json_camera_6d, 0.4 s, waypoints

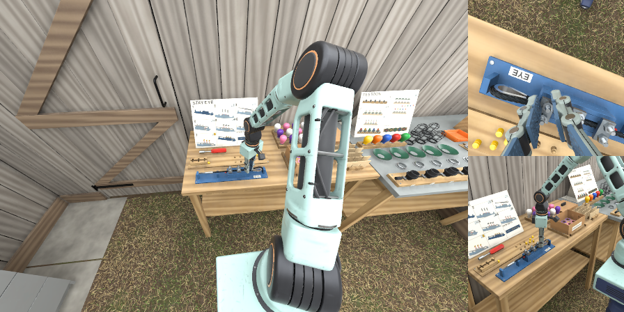R 80 64 828, 0 68 73, -74 49 -46, 18. Base. Camera 725, 0 -69 -73
{"arm": {"position": [0.080, 0.064, 0.828], "rotation": [0.673, 0.543, -0.502, -0.739, 0.493, -0.458], "gripper": 0.018}, "base": [0.000, 0.000, 0.000]}

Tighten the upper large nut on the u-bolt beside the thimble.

{"arm": {"position": [0.081, 0.063, 0.829], "rotation": [0.844, 0.392, -0.366, -0.536, 0.620, -0.573], "gripper": 0.009}, "base": [0.000, 0.000, 0.000]}
